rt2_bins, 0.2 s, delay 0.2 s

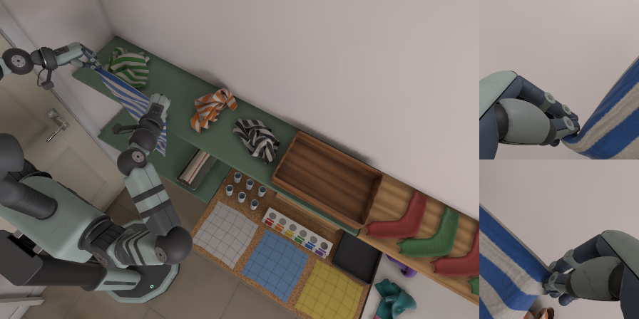R 484 -102 708, 45 39 -81, 83 17 54, 0, tips 13 41 104, 19 46 106, 2 39 105, -11 38 102. L 484 143 731, 47 -32 -82, -79 25 -56, 0, tips 15 -36 105, 18 -42 106, 3 -39 106, -10 -38 102. Base. Camera 154 -558 1431, 39 18 -91, 53 -85 6

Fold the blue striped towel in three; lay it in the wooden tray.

0 128 127 129 127 127 129 255 128 128 128 128 128 128 128 128 128 128 128 128 128 128 128 128 128 130 255 128 128 128 128 128 128 128 128 128 128 128 128 128 128 128
